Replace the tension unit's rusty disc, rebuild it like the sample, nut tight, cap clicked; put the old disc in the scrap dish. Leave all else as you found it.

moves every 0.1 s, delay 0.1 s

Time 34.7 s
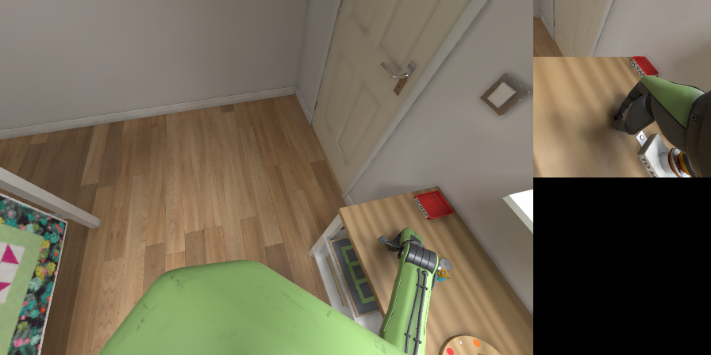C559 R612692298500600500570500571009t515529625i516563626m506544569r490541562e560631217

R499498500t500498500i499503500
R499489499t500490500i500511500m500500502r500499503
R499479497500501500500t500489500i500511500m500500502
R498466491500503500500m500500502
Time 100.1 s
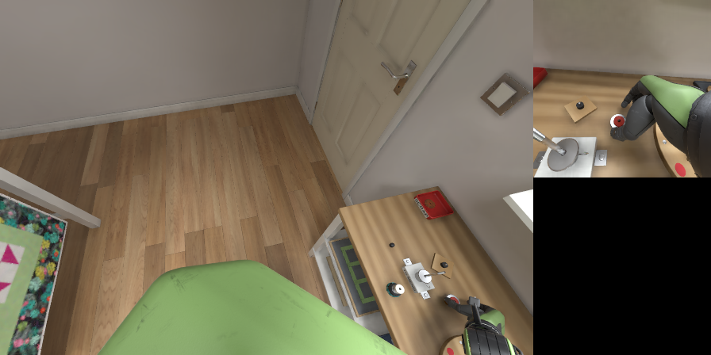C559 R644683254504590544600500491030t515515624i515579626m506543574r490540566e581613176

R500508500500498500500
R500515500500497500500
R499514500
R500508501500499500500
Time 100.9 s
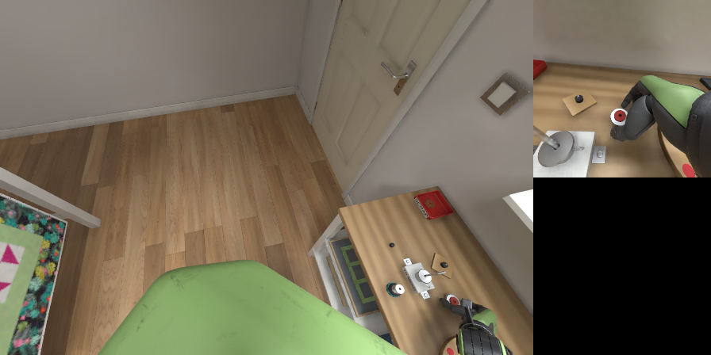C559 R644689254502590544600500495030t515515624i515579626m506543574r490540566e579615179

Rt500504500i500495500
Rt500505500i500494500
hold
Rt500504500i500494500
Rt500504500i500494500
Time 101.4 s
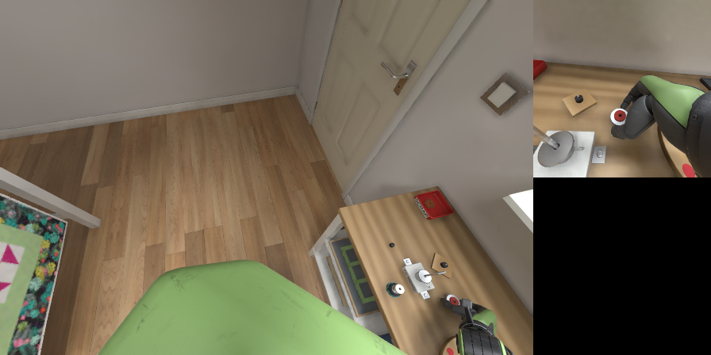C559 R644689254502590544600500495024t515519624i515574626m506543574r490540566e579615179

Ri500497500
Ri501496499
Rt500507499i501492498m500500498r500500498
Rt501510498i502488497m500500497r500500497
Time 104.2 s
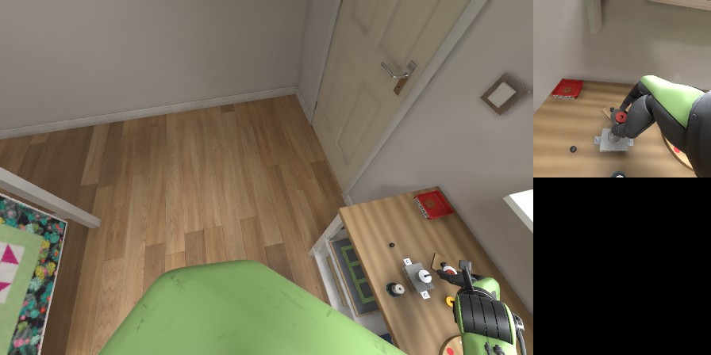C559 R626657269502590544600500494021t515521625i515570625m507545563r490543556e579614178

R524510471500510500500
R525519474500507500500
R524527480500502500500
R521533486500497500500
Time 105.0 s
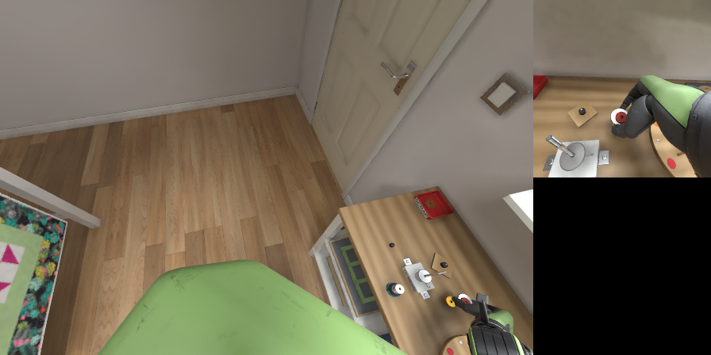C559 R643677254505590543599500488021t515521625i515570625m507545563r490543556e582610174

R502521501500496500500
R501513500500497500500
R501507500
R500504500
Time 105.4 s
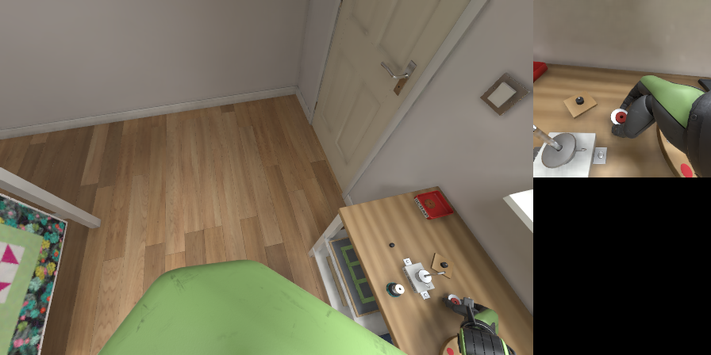C559 R644688254502590544600500494021t515521625i515570625m507545563r490543556e579615179

R500502500500500500500
Rt501509498i501492498
Rt500503500i500497500
Rt500499500i500501500
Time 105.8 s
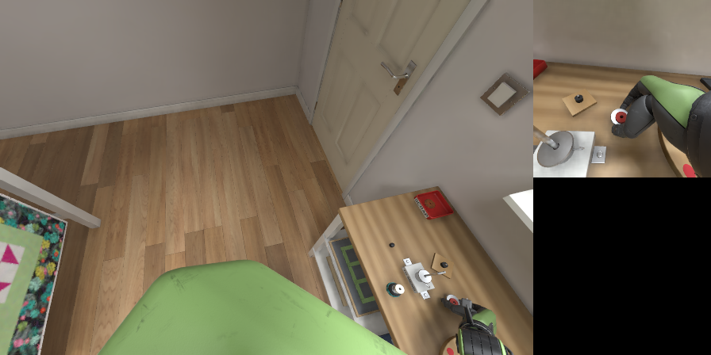C559 R644689254502590544600500495021t515521625i515570625m507545563r490543556e579616179

Rt500498500i500502500
Rt500497500i500503500
Rt500496500i500504500
Rt500495500i500506500m500499505r500498504
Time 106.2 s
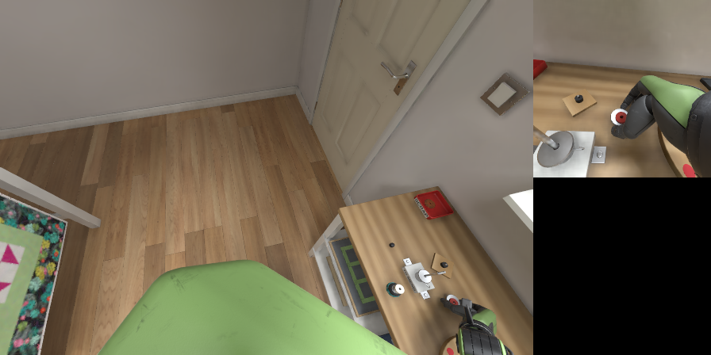C559 R644689254502590544600500495025t515519625i515572626m507545563r490543556e579616179

Rt500498500m500498507r500497506
Ri500502500m500499508r500498508
Rm500500506
R500499500m500500505r500500504
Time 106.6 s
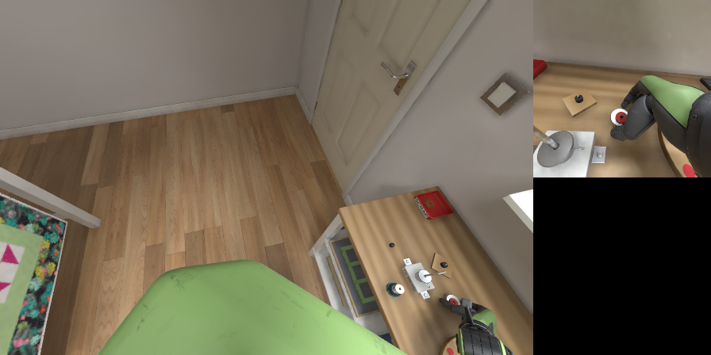C559 R644689254502590544600500495030t515515625i515578626m507543569r490540561e579616179

R500497500
R500495500
R500494500500501500500r500500501
R500493500
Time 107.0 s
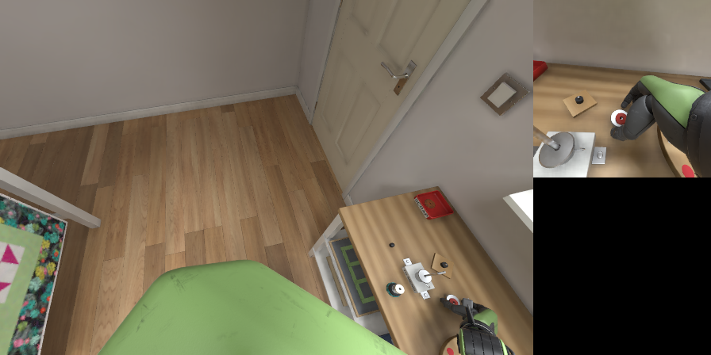C559 R644688254502590544600500495030t515516625i515578626m507543574r490540565e579615179

hold
R499499500
hold
hold
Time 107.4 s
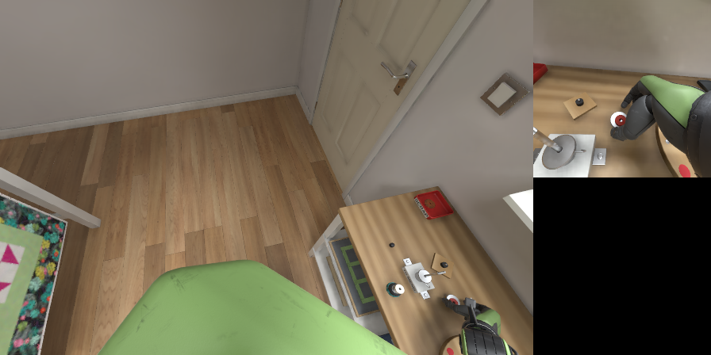C559 R644686254503590544600500494030t515516625i515578626m507543574r490540566e580614178

R502500494498502500500
R504500487496503500500
R506500486497503500500
R508500489499504500500
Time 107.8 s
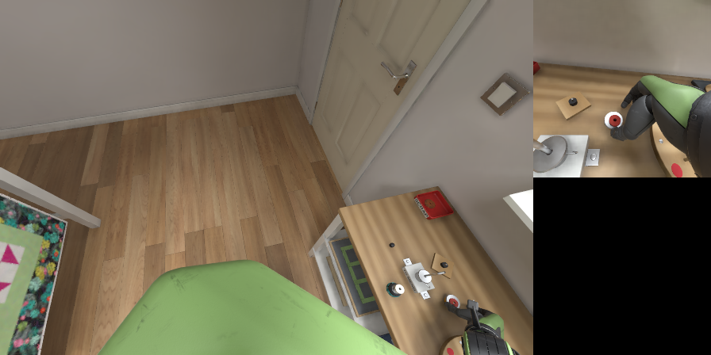C559 R646686250504591541600500491030t515516625i515578626m507543574r490540566e580613177

R506500495500503500500
R504500500
R502500502500501500500
R501500502
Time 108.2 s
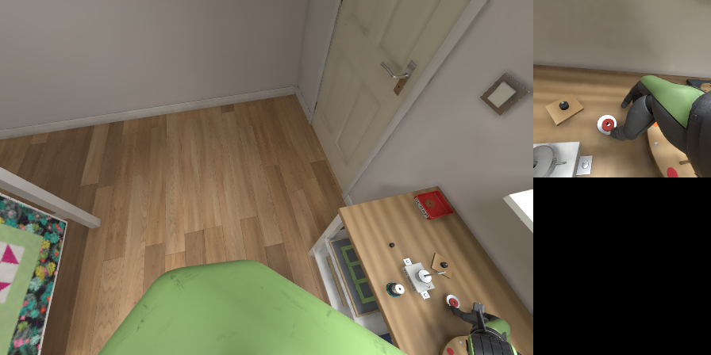C559 R648686249505591540599500488030t515516625i515578626m507543574r490540566e581612177

R501499502
R501499502
hold
hold
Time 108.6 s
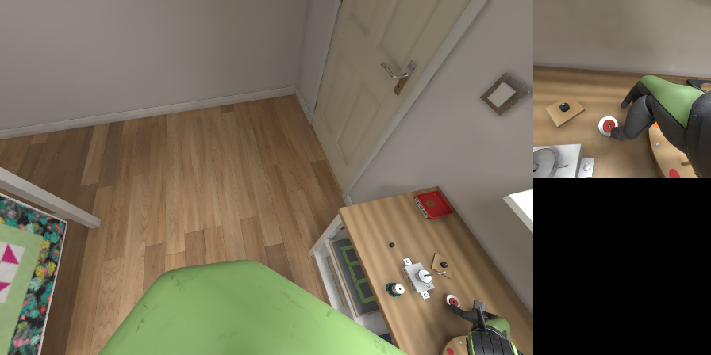C559 R648686249505591540599500487030t515516625i515578626m507543574r490540566e582613178

R500500500
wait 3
R501500501
hold
R501500501
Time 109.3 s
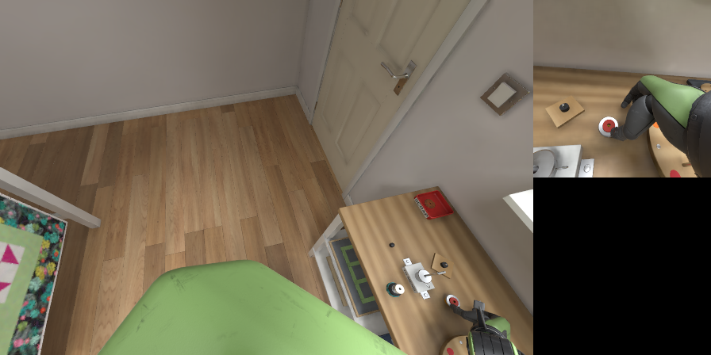C559 R649686250506591540599500487030t515516625i515578626m507543574r490540566e582613178

hold
hold
hold
R498499499
R497499498
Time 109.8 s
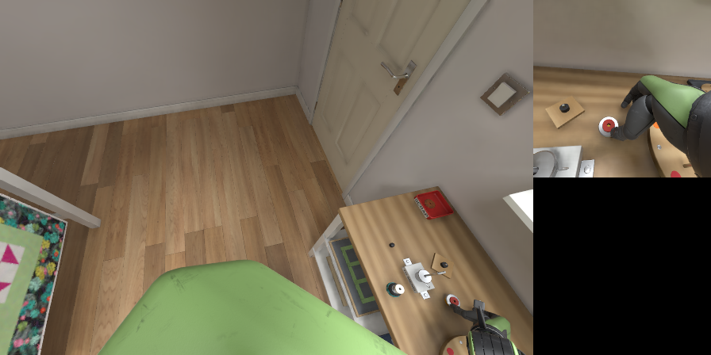C559 R649686250506591540599500487030t515516625i515578626m507543574r490540566e582613178

R494499502501498500500
R491499508502496500500
R491500511502496500500
R493500512502496500500
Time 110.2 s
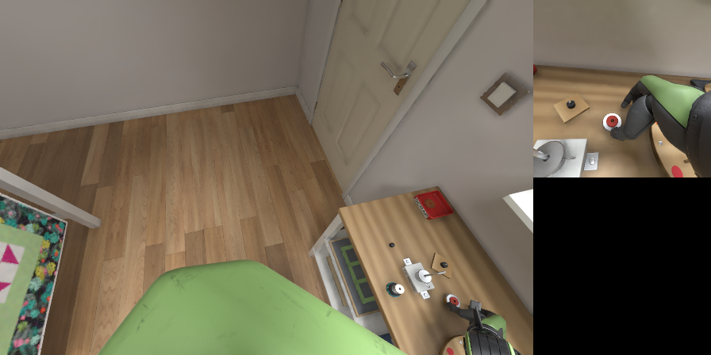C559 R646686252504591542600500491030t515516625i515578626m507543574r490540566e581613177

R496502508
R498504503501498500500
R499506500
R500506499
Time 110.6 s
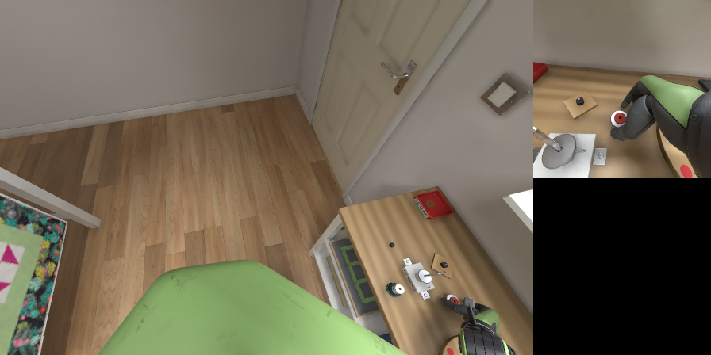C559 R644687254502590544600500494030t515516625i515578626m507543574r490540566e579615178

R500504500
R500502500
R500501500
hold
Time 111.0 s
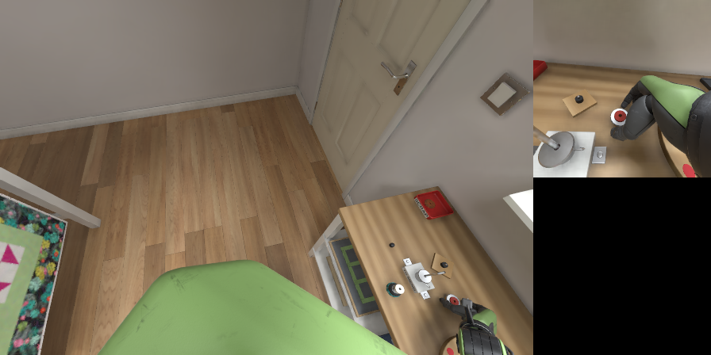C559 R644689254502590544600500495030t515516625i515578626m507543574r490540566e579615179

hold
Rt500505500i500495500
Ri500494500
Rt500505500i500494500
Rt500505500i500494500
Rt500505500i500493500
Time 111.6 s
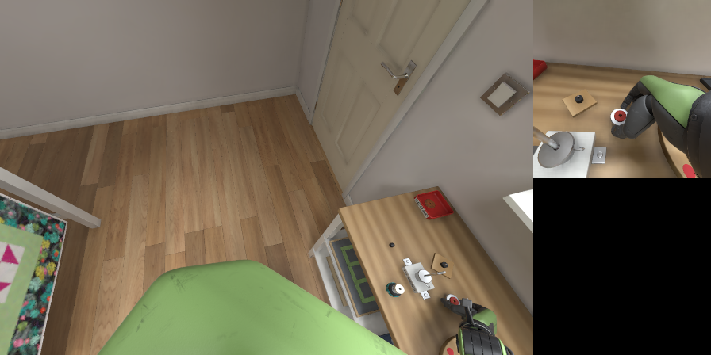C559 R644689254502590544600500494023t515520625i515573626m507543574r490540566e579615179

Rt500502499i501496499
Rt500507498i501492498m500500498r500500498
Rt501510497i502490497m500500497r500500497
Ri501491498
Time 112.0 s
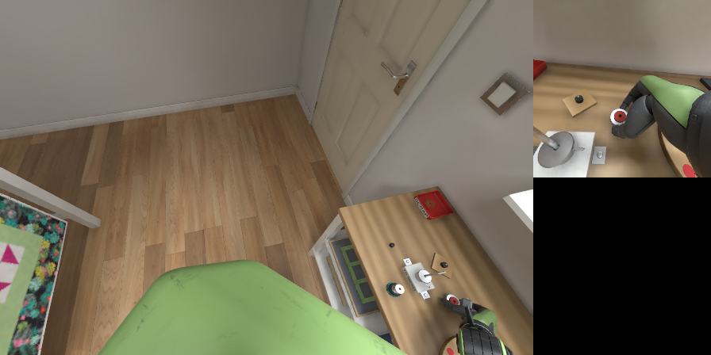C559 R644689254502590544600500495021t515521624i515570625m507543573r490540565e579615179

R500498500t501511498i501491498m500500497r500500497
R500496500t501510499m500500497r500500497
Rm500500497
Rm500500497r500500497
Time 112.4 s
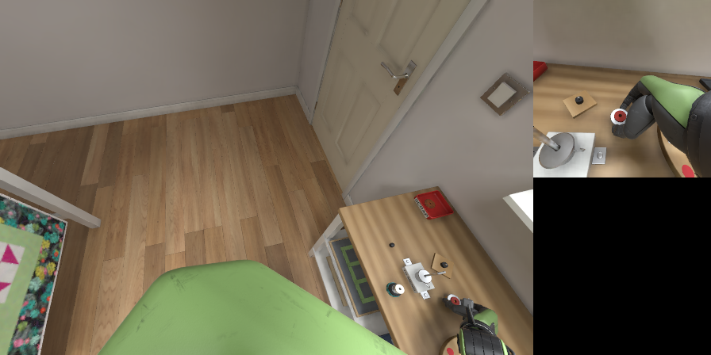C559 R644688254502590544600500494021t515521624i515570625m507543569r490540561e579615179

hold
Rm500500497r500501497
R499499500
R499494500500501500500m500500497r500501498
R499487501500502500500
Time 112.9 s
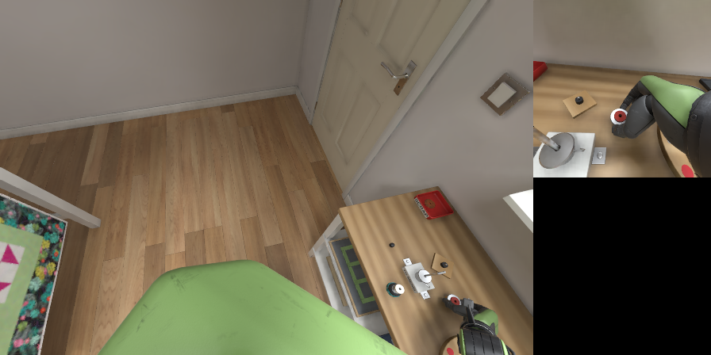C559 R644688254502590544600500494021t515521624i515570625m507544566r490541558e579615179

R496475502500503500500
R492465504500505500500m500501499r500501499
R487461507500505500500
R483463510500503500500
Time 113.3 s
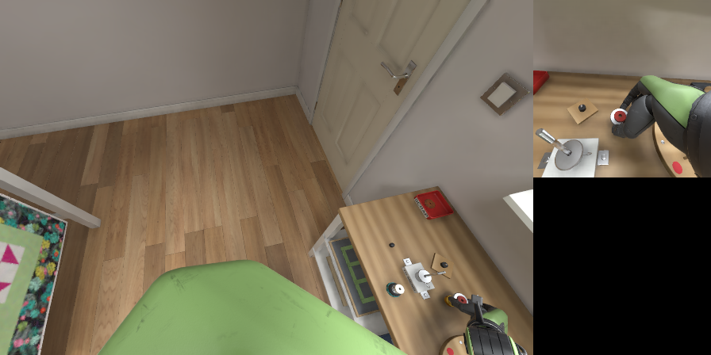C559 R643677255505590544599500489021t515521624i515570625m507544564r490541557e582611174

R480466513500502500500
R477468516
R476472520500498500500
R476478524500495500500
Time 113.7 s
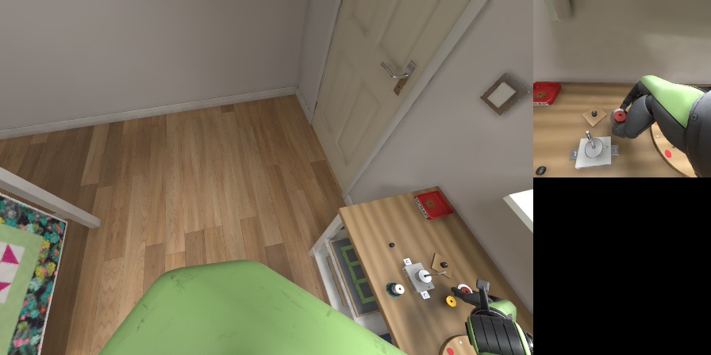C559 R634662260506590544599500485021t515521624i515570625m507544563r490542556e584608172

R480488525500493500500
R486498521500493500500
R492506513500494500500
R497510504500496500500
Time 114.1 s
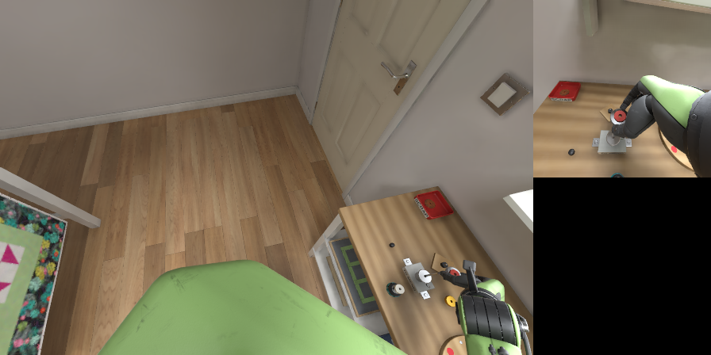C559 R626656270503590544600500494021t515521624i515570625m507544563r490542556e580614178

R500507500
R500503499
hold
hold
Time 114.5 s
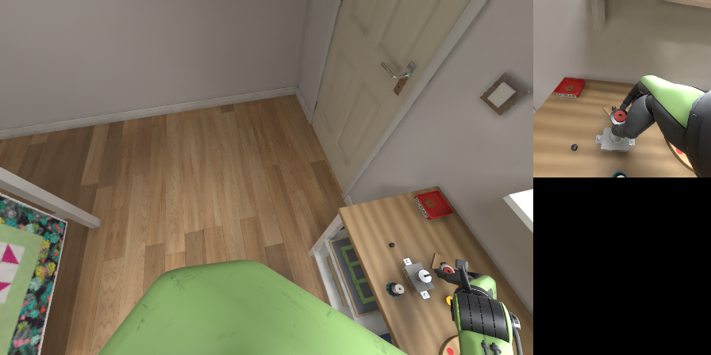C559 R625658271501590544600500498021t515521624i515570625m507544563r490542556e578616179

R500501501
R500502501500499500500
R500503501
R500503500
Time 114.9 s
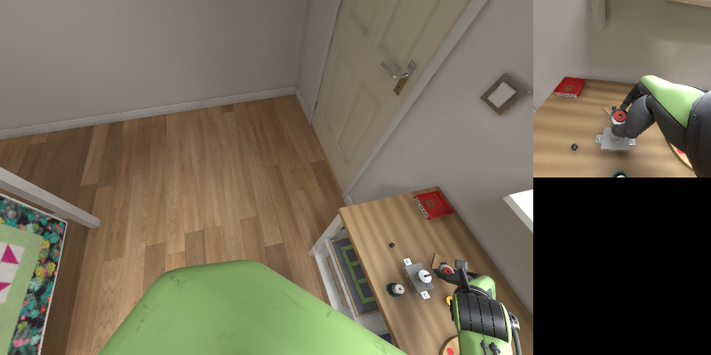C559 R625659271501590544600500498021t515521624i515570625m507544563r490542556e577616179

R500503500500499500500
R500504500
R500505500500499500500
R500505500
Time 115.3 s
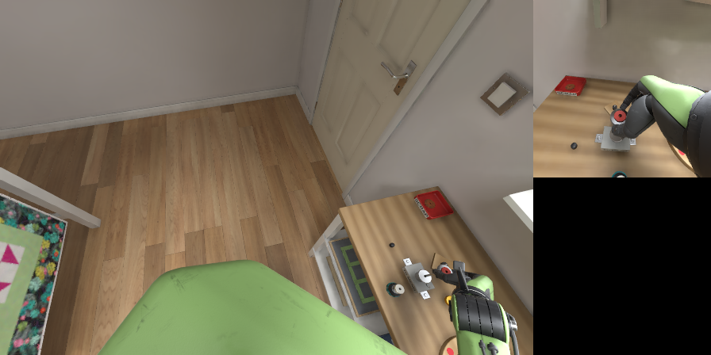C559 R625661271500590544600500500021t515521624i515570625m507544563r490542556e577616179

R500510500500498500500
R500515500500496500500
R500512501
R499505501500499500500
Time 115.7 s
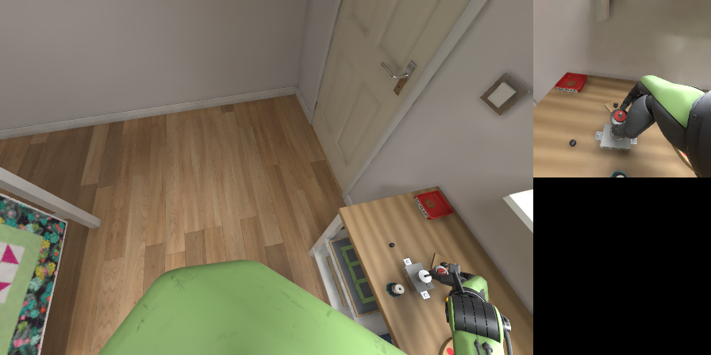C559 R625665271499590544600500503021t515521624i515570625m507544563r490542556e575617179

R499501501
R499501499
R500501499
R501501499
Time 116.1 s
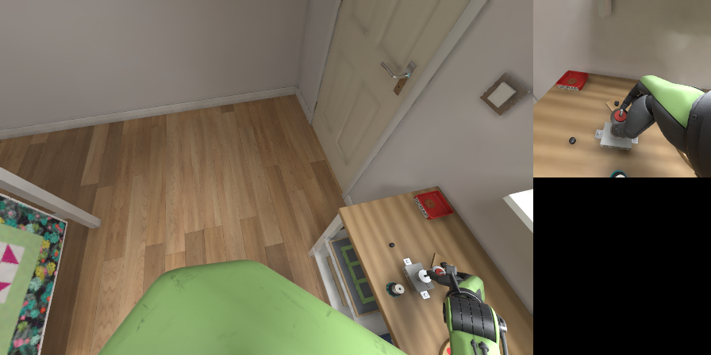C559 R625667271498590544600500504021t515522624i515570625m507544563r490542556e574618179

R501502500
R501503501500499500500
R500511501500498500500
R500521500500497500500
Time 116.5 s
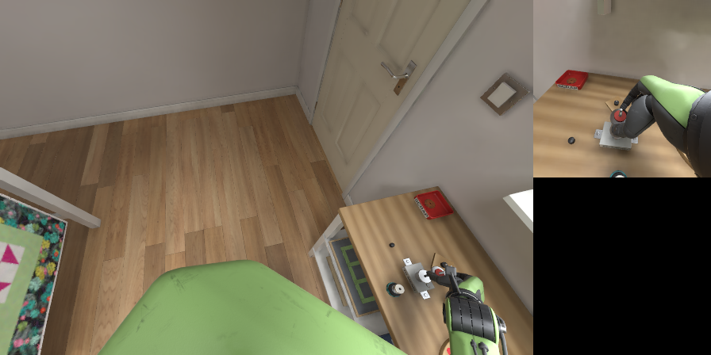C559 R625668271498590544600500505021t515521625i515570625m507544563r490542556e574618179

R500527500500496500500
R500528500500496500500
R500521500500497500500
R500512500
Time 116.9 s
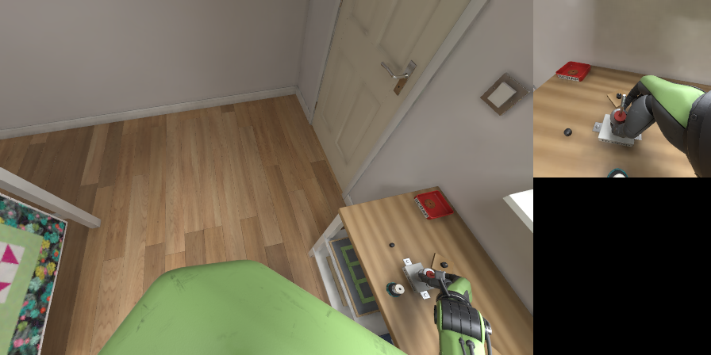C559 R625678271495590543599500510021t515521625i515570625m507544563r490542556e571621182

R500505500500499500500
hold
hold
Rt501508499i501493499r500501500
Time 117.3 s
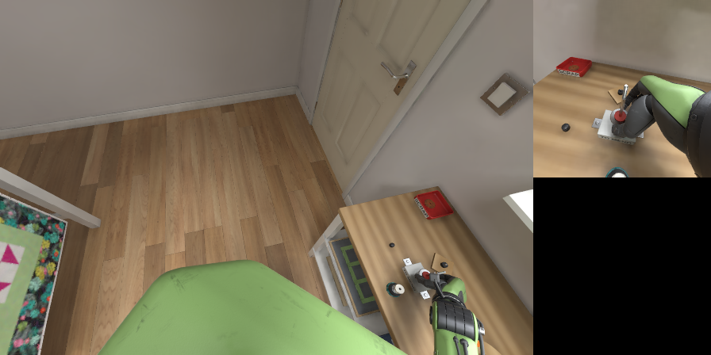C559 R625682271495590543599500512021t515521625i515570625m507544563r490542556e570622183

Rt500503500i500498500
Rt500499500i500501500r500499500
Rt500498500i500502500r500499500
Rt500496500i500503500
Rt500496500i500504500
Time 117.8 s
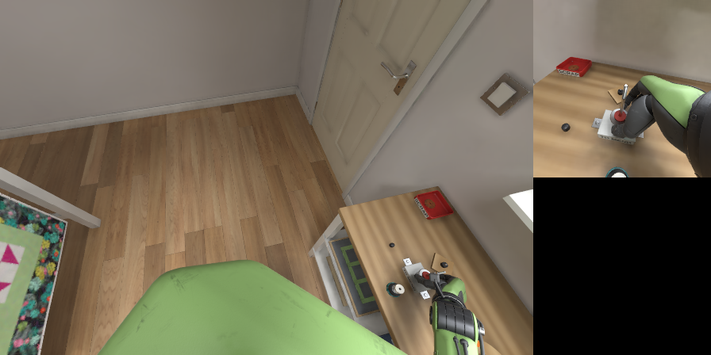C559 R625682271495590543599500512023t515520625i515572625m507544563r490542556e570621183

Ri500504500m500499505r500499504
Rm500500506r500499505
Rm500500506r500499505
Rm500500506r500499506
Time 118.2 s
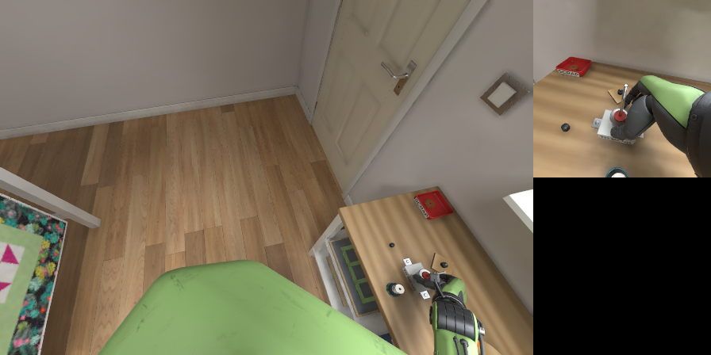C559 R625682271495590543599500512029t515516625i515577626m507544567r490541559e570622183

R500499500m500499505r500499505
R500494496500501500500r500500504
R501490489499502500500
R510493476498504500500m499500501
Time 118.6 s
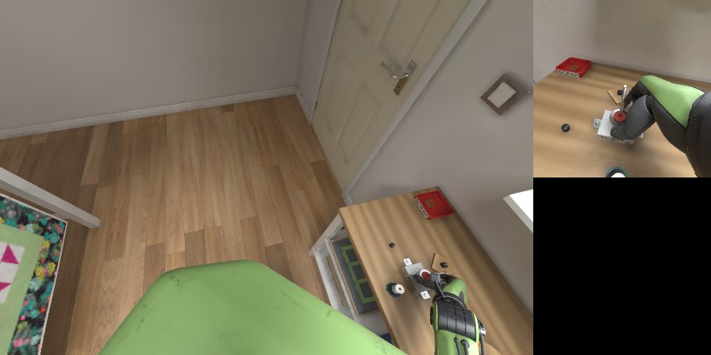C559 R625681271495590543599500512029t515516625i515577626m507543573r490540565e570621182

R521498466497507500500
R532504468497511500500
R538508476497513500500t500504500i500496500
R532511486497510500500t500505499
